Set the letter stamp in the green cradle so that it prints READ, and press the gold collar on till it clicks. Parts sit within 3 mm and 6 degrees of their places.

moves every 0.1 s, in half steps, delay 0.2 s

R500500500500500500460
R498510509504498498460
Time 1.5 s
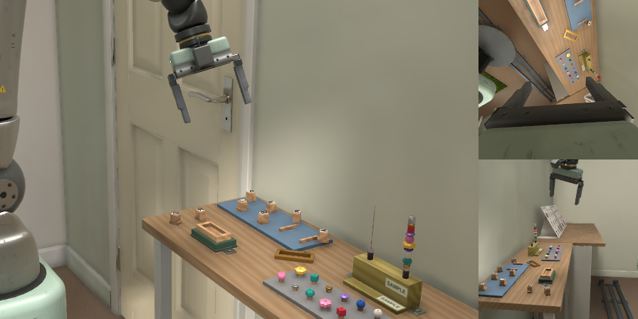C517 R491578570533592478593472525110e411501519

R496524523510494495460
R491546543518488495460
R487568563528480493461
R485580575535476496500
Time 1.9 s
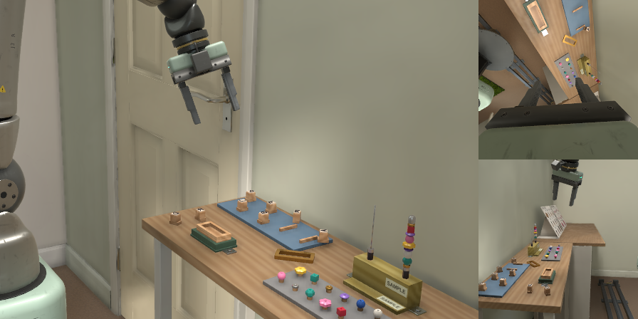C517 R490581574536592484591469526054e411501519

R482584580537476503500
R484586582535476512500
R482586583532474518500
R484586582527476524500
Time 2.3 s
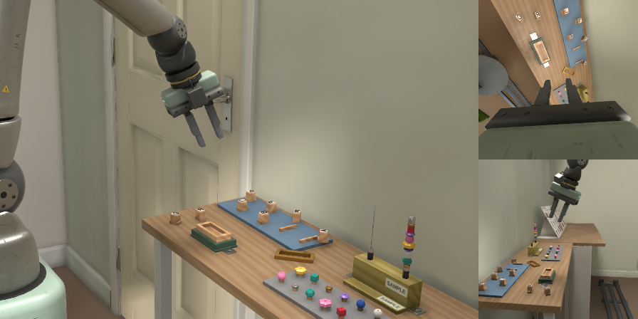C517 R487599590536592514586461533030e413501521

R485586580523476528500
R487586582516476533500
R487584582508476536500
R485584580502476537500
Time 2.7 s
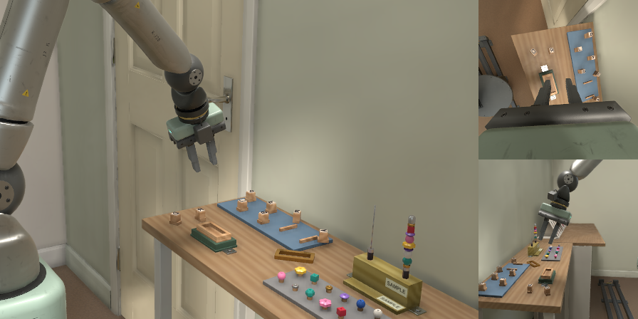C517 R483618607514593535586471542030e427506531

R485582575496478534500
R488568556493482526500
R491550535493486517500
R497526516
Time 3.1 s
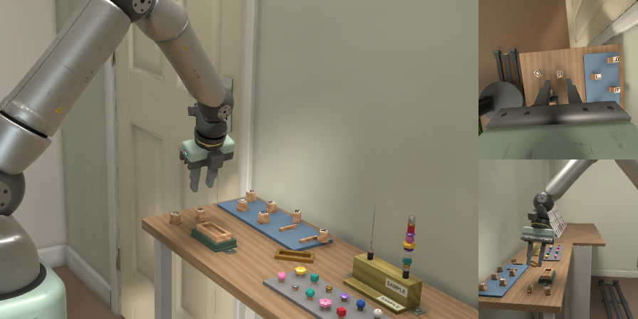C517 R480636624484592534583494556030e452521543

R500510506500498503500
hold
R501500499500500500500
hold
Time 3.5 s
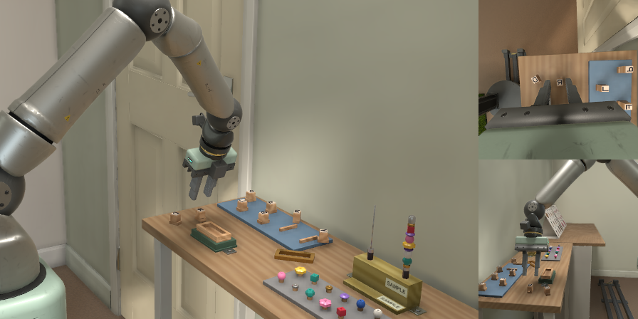C517 R479641627477592531580500560030e458529548

R500506500
R501518501
R501530501
R503536503
R501536501500498500500
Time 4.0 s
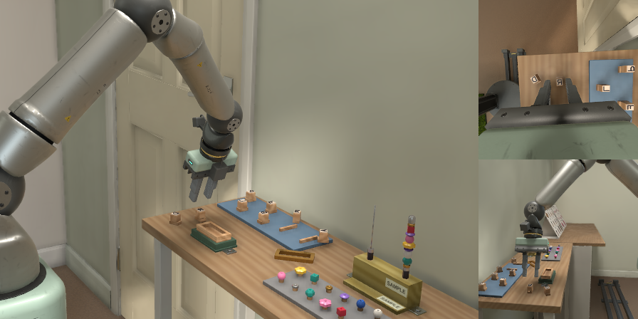C517 R480643627477592531580500560030e459530549

R500530500500498500492
R500522500
R500514500
R500508500
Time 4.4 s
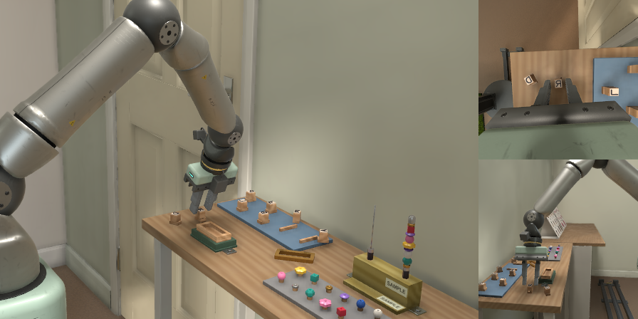C517 R480651628477592531580500561022e462535551

hold
R500500500500500500489
hold
hold
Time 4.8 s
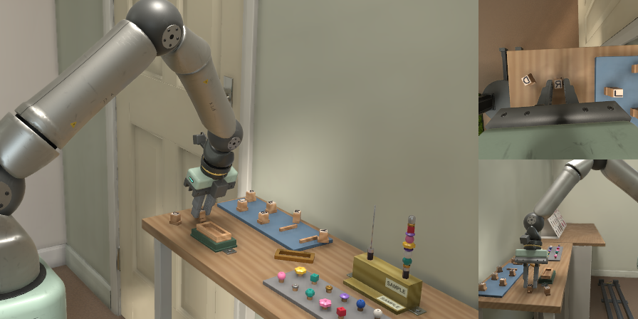C517 R480653628477592531580500560022e463536551

hold
R500490500500500500495
R500478500500504500500
R501460496500526500500
R503448487500548500500
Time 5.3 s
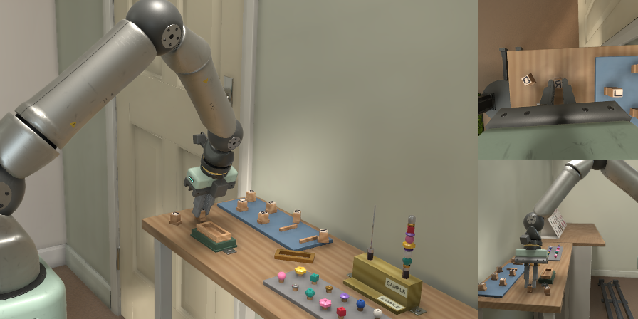C517 R480652628477592531580500560015e462536551

R508446473500560500500
R516456458499566501500
R521470446499568501500
R522484439499570499500
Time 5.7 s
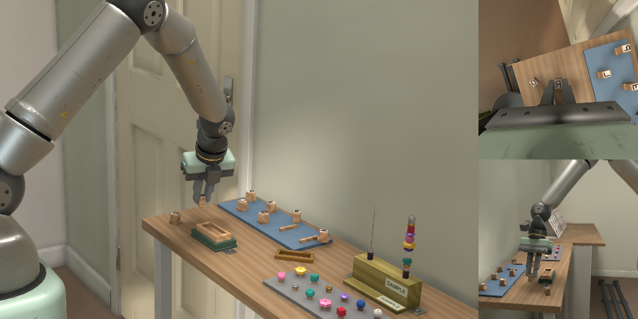C517 R481642625487592537594500533015e454525547

R524494436499570499500
R524498436500568500500
R523502435500568500500
R523506435499568499500
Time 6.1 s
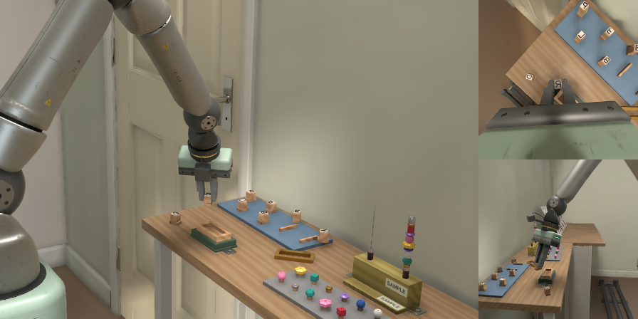C517 R486637612508592538598500480015e443516542

R522512442499566499500
R518520449500562500500
R512522465500546500500
R506520484499528499500
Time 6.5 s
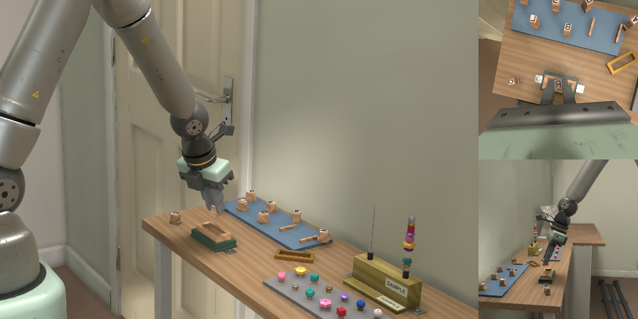C517 R491639598525592529576500435015e433513545

R503512497499514499500
R500506500
hold
R500500500
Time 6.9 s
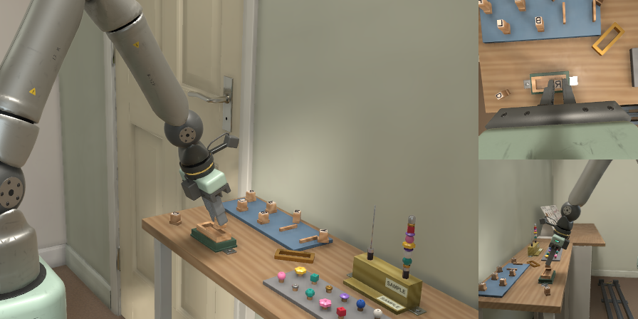C517 R492643593532592522557499418015e429515552

R500500500
R500504500
R499510499501500501500
R499512499
R500512500
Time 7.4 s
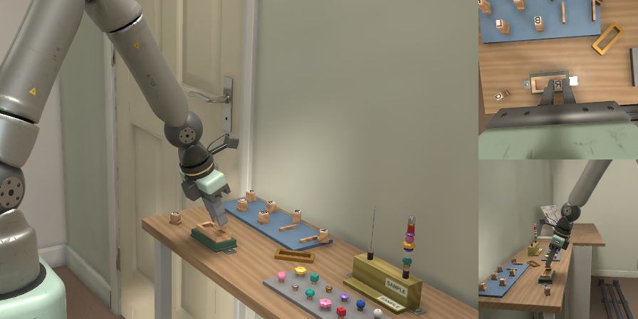C517 R492643593532592522557499418015e429515552

R500512500
R500512500
R500512500
R501510499
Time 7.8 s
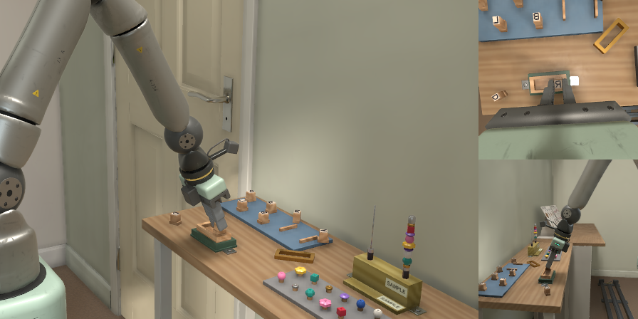C517 R492646593532592522557500418015e432516552

hold
hold
hold
R500502500500500500510
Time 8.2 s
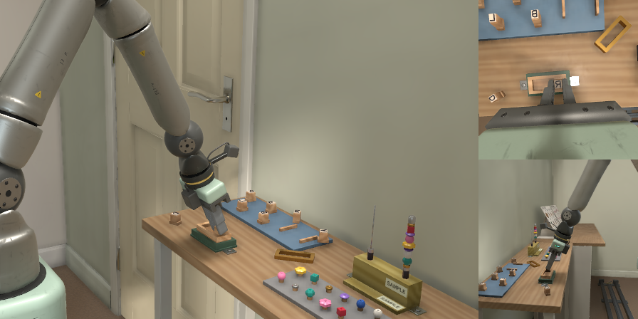C517 R492647593532592522557500418015e434517552

R500502500500500500509
hold
hold
hold
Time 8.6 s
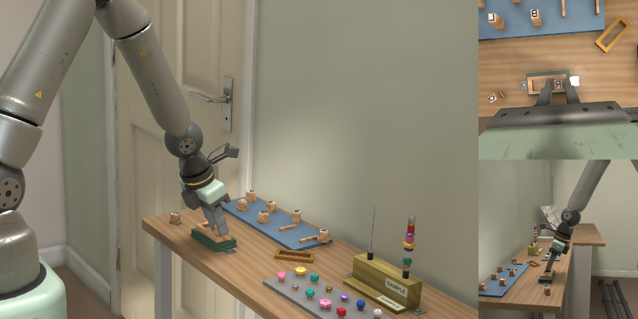C517 R492648593532592522557500418024e434517552

hold
R500490500
R503480503500502500508
R521466513500512500500
R543460527500524500500
R565470544499536499500e450538584
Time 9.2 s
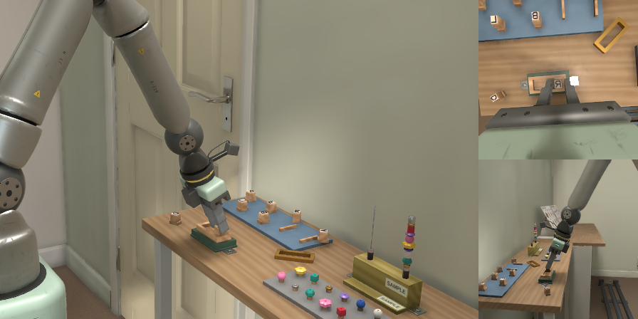C517 R493645593532592522556500417032e432516552

R581486556500544497500e464566604
R589498563501546496500e481584606
R593500561501546496500
R592500562500546497500
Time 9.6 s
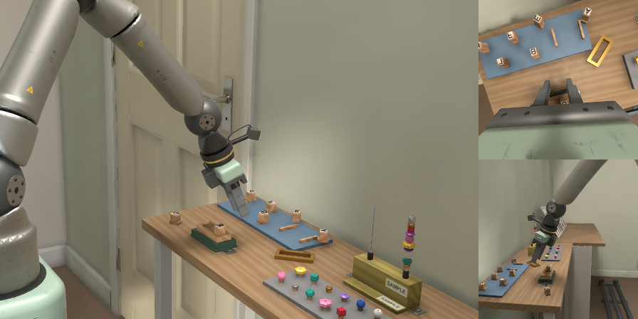C517 R506639602537592513534500406032e423524568

R590502561500546497500
R586506557501542496500
R575512551501538496500
R552518535500528497500
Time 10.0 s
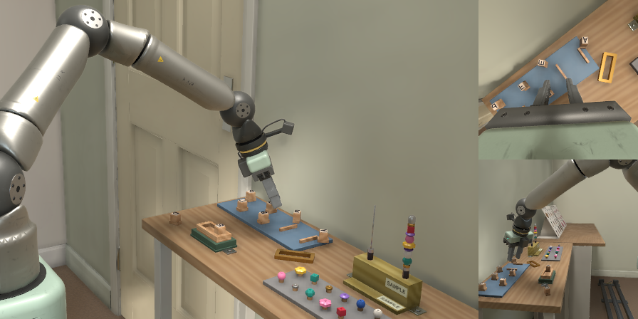C517 R526639615541591499499499400032e426547587

R527520518501516499500
R510512506501508499500
R502504504501502499500
hold
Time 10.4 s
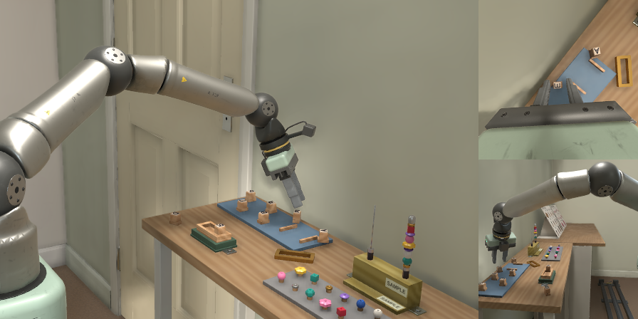C517 R538643623541591490478499403032e435564592

hold
R500510500
R500522500
R500526500
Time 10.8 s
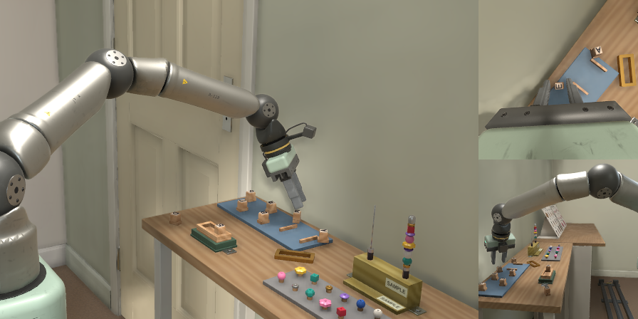C517 R538643623542590490477500403032e435565593

R500524500501500499492
R500520500
R500514500500500500500
hold
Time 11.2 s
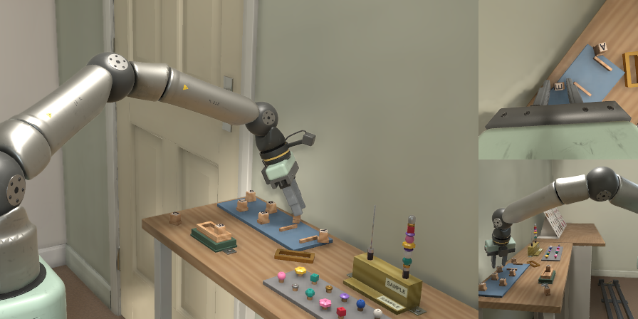C517 R538648623542590490477500403025e435567593

hold
R500498500500500500489
hold
hold
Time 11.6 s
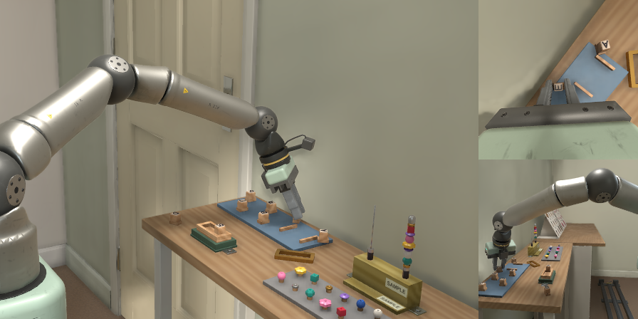C517 R538650623542590490477500403024e435568593

hold
R500500500500500500495
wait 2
R500492500
R500480500500496500500
R494464498500476500500e488458489
R487454494500452500500e484424475
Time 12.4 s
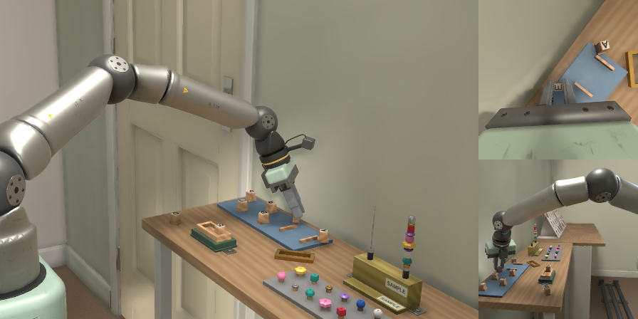C517 R538650623542590490477500403017e435567593

R474454485500438500500
R462464477500434500500
R452478473499430501500
R447488472499430501500
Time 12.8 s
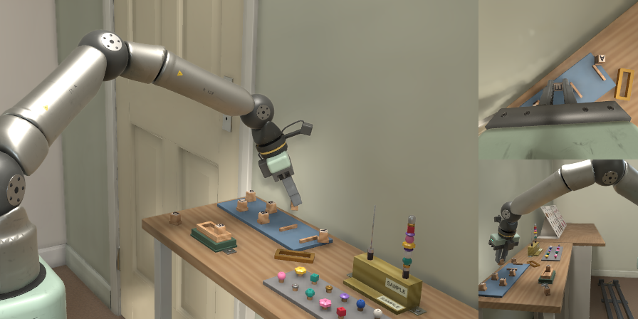C517 R535641622543590504507500400017e433552588

R446496474500430500500
R444498472500430500500
R446500471499430501500
R446500471499428501500
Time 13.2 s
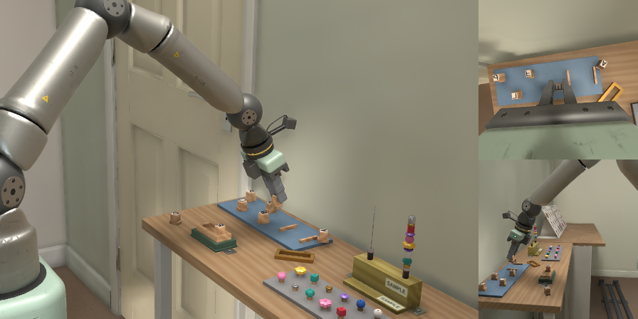C517 R524638616536590525557500418017e438530568

R446500474501428501500
R444500472501430501500e537486428
R446500471499430501500
R446502471499428501500
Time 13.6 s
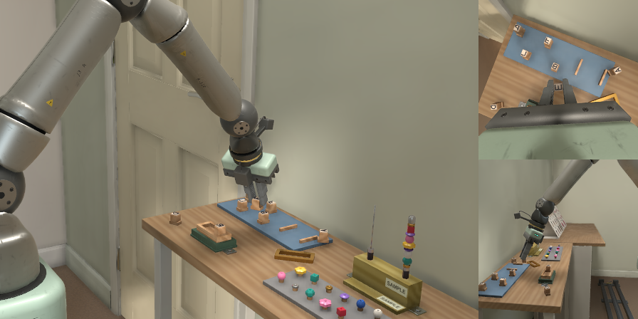C517 R511637609519590539591500458017e449522547

R449502471500430503500
R446504471501430501500
R447506472500432500500
R453508475500440500500
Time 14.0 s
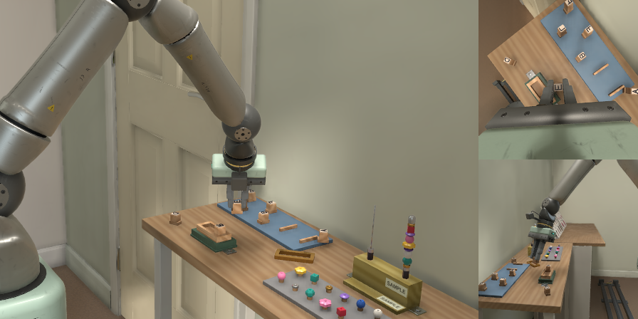C517 R500637603496590543599500510017e454520536

R468510482499456501500
R482510490499472501500
R493506496500486500500
hold
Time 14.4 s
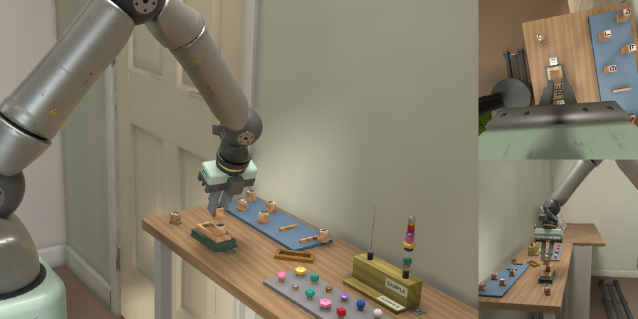C517 R490639598478590537586500552017e457521532

hold
hold
R501504501
R501510501499500501500
R501516501
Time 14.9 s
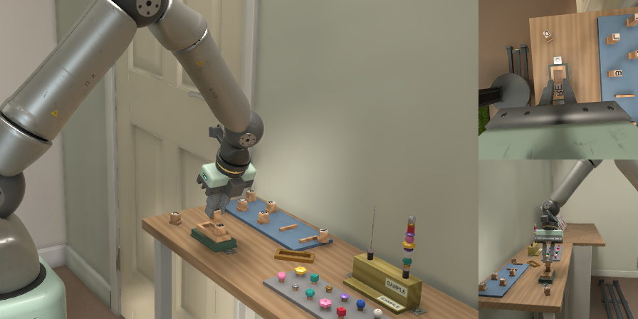C517 R489639597475590536582500557017e458522532

R499520501
R500520500
R500518500
R500514500
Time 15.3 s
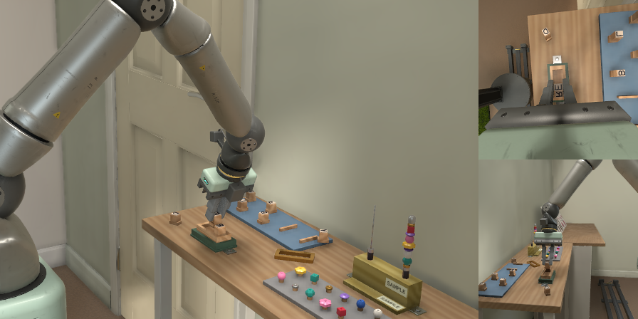C517 R489643598475590535582501557017e460524533

R499514499
R501512499
R501508499
R501504499
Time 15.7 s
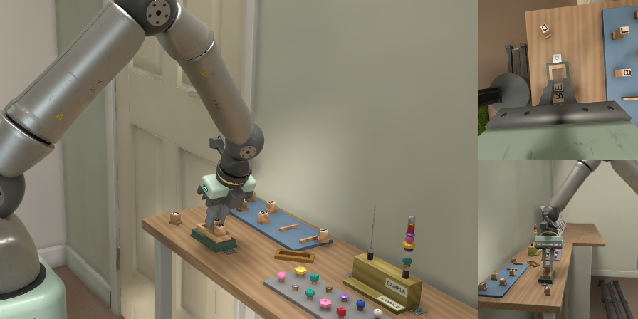C517 R489646598475590535582501557017e462525534

hold
hold
R500502500500500500510
R500502500500500500509
hold
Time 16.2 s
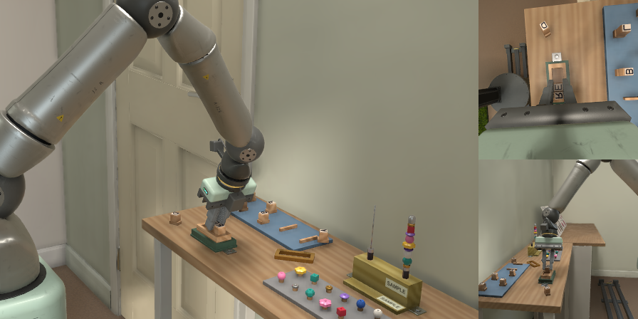C517 R489647597475590535582501557017e462526534

hold
hold
hold
R500488500
R504478501500502500506
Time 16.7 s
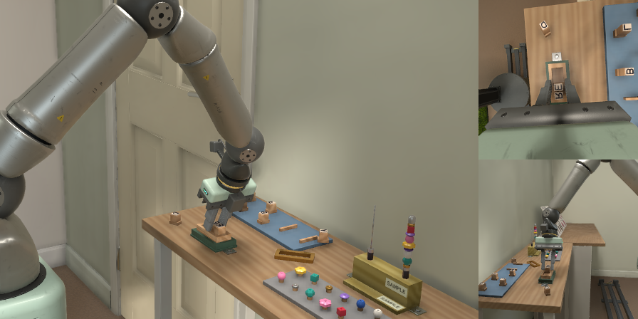C517 R489647597475590535582501557026e462526534

R530466500499512499500
R559460499499522499500
R588472498500528500500e506506502
R607490496500534500500
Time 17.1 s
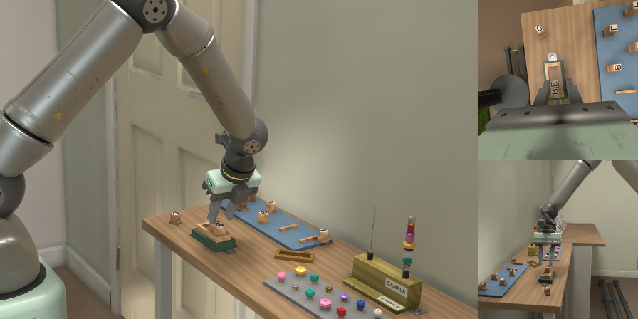C517 R493642597478590536585500552032e460524533

R615500497500536500500
R615500497500536500500
R615500497500536500500
R613502499500536497500
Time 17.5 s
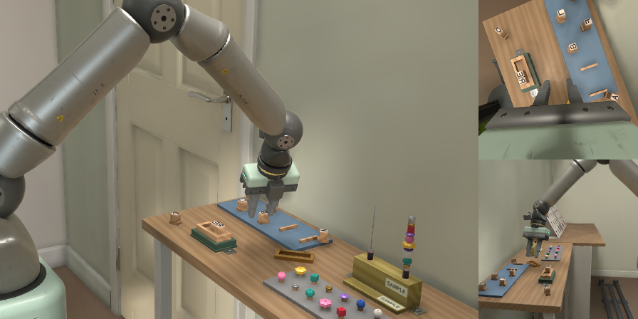C517 R517639597487590541596501529032e464528534

R609506498500534497500
R598512498500530500500
R568518499500522500500
R535520499500514497500
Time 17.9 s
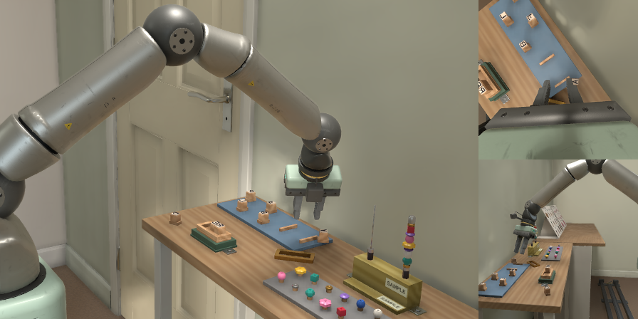C517 R541640596498591542600501503032e472538537

R513514501500508497500
hold
hold
hold
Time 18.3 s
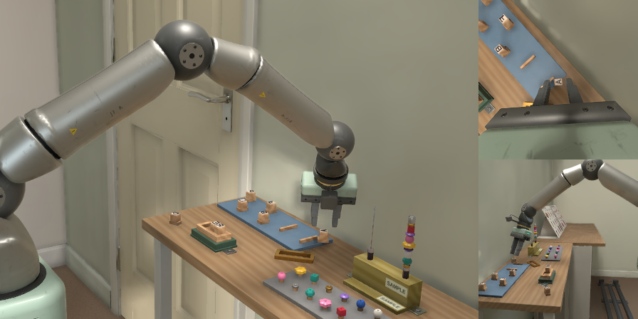C517 R548644596503591542600500493032e476544538

R500510500
R500522500
R500528500
R500526500500500500492
R500520500
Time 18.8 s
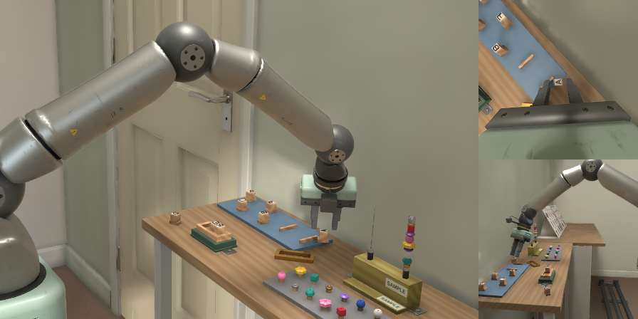C517 R548646596503591542600500493032e477545539

R500512500
hold
R500502500
R500500500500500500489
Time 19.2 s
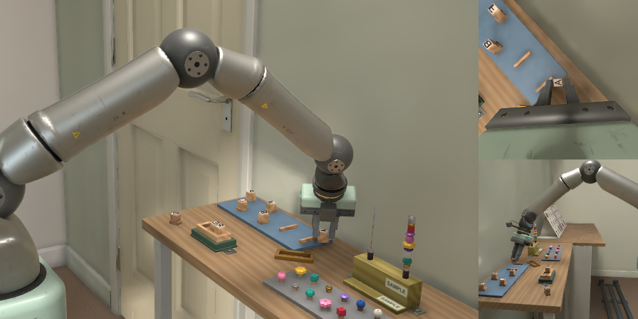C517 R548650596503591542600500493024e478547539

hold
hold
hold
R500500500500500500495
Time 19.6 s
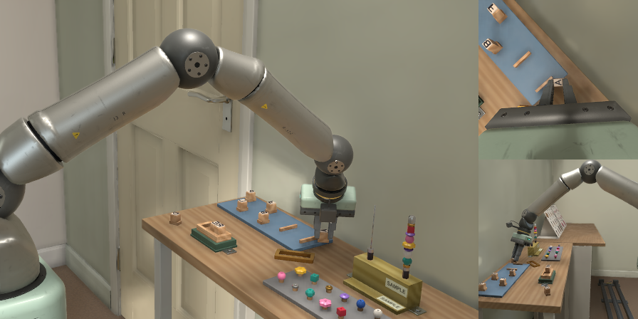C517 R548650596503591542600500493017e478547539

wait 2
R500490500
R499478499500504500500
R492462501500526500500
R483452501500548500500e446438522
R465452504500562500500
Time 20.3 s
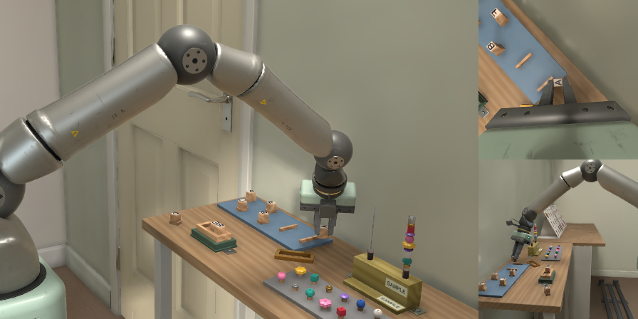C517 R548647596505591542599500489017e477546538

R449464503500570500500
R439480502500572500500
R435490504499570501500
R435498504499568501500
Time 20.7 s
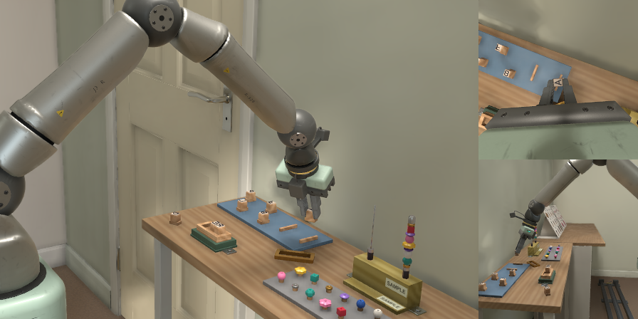C517 R539638596524590536583500444017e463531544

R435500504499568501500
R437500505500568500500
R437502505499568499500
R435502504497570500500
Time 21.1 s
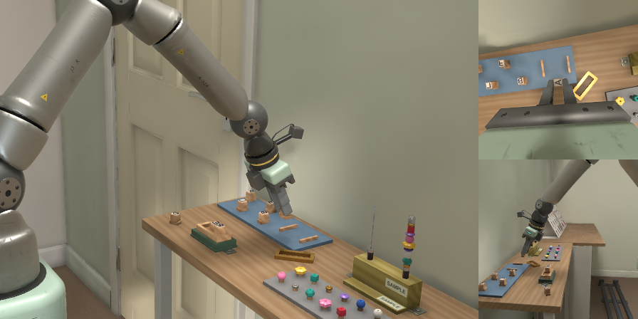C517 R525637597538591519544501410017e442525559

R435502504499570501500
R434500505499570501500
R434500505497572500500
R432500507499572499500
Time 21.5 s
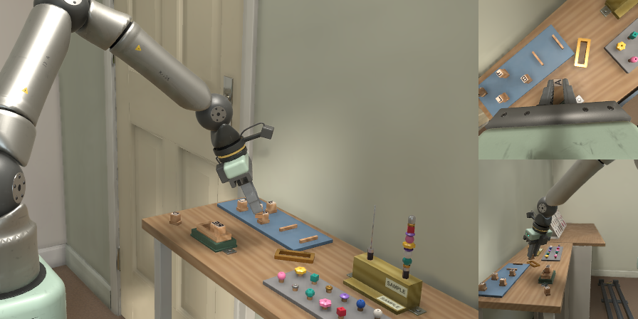C517 R511637598542591498493501400017e417531578

R434502505499572499500
R436504502500570500500
R441508504499566501500
R455510503499550501500
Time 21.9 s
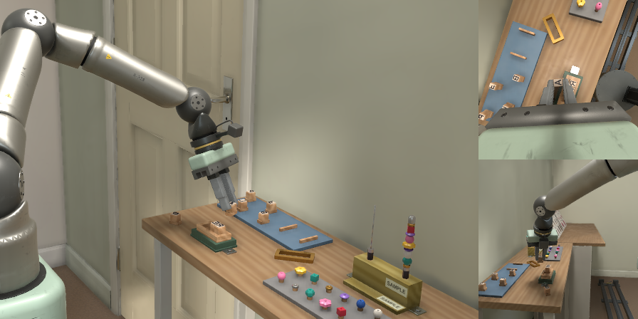C517 R496637599535590476442500418017e397546590

R473510500500532500500
R487508499501518501500
hold
hold
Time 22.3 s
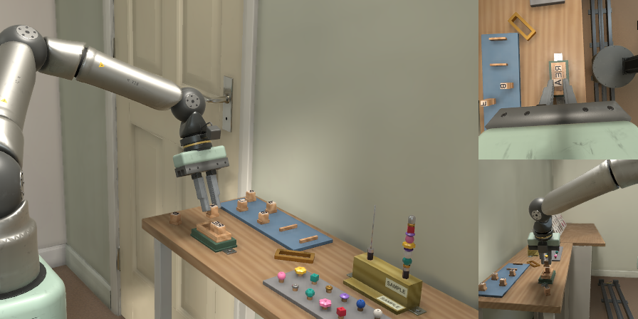C517 R487639600525591466419500442017e392555595

hold
R501506501
R501512501499500499500
R500516500
R500520500
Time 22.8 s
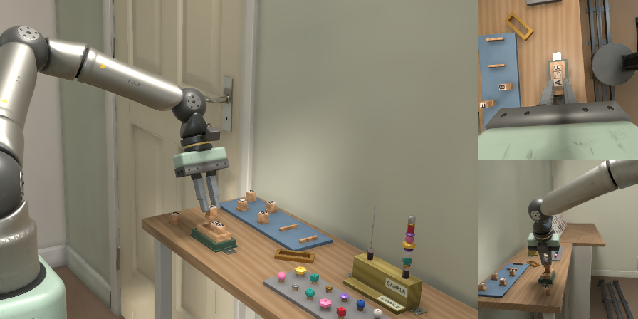C517 R487640600524591465418500443017e392555595

R500520500
R500518500
R500516500
R500514500
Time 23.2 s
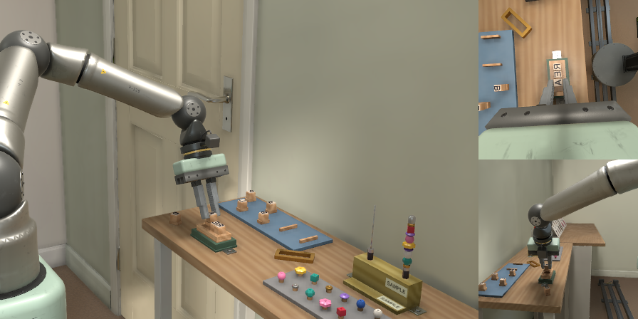C517 R487644600524590465418500443017e392558596

R501512499
R501508499
R501504499
hold
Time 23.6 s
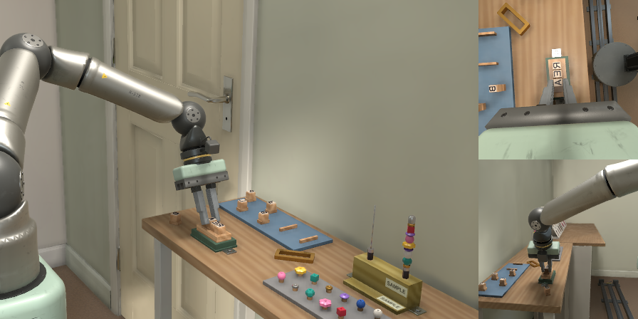C517 R487647600524590465418500443017e393559597

hold
R500500500500500500510
R500500500500500500509
hold
hold
